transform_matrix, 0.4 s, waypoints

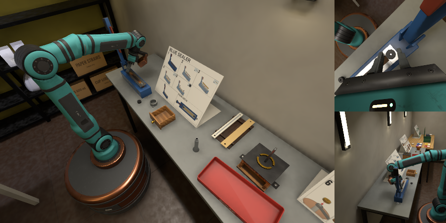R 507 71 100, -33 37 -87, 74 67 -1, 36. Base. Camera -87 -796 710, 50 46 -74, 60 -80 -9
matrix: -0.578 0.744 -0.334 0.507 0.648 0.668 0.365 0.071 0.495 -0.006 -0.869 0.100; gripper: 0.036
base: 0.000 0.000 0.000

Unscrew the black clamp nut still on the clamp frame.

matrix: 0.340 0.921 0.189 0.505 0.799 -0.389 0.459 0.070 0.497 -0.005 -0.868 0.101
